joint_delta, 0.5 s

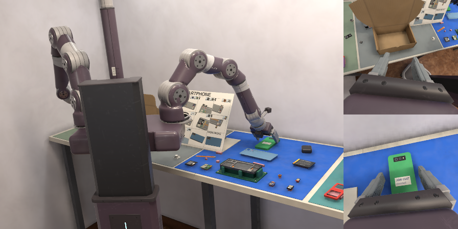R joints 54 41 57 57 -49 -19 -151, 417 -587 33, 55 -33 -77, -52 -85 0, 92. L joints 44 12 26 128 -111 -49 -162, 335 236 222, 41 -59 -70, -82 -57 0, 60. Torso joints 805. Base. Camera -1384 -420 716, 95 16 -28, 14 -99 -10

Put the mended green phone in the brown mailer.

R498533501468512498490500 L499500500500500500500500 B500500500
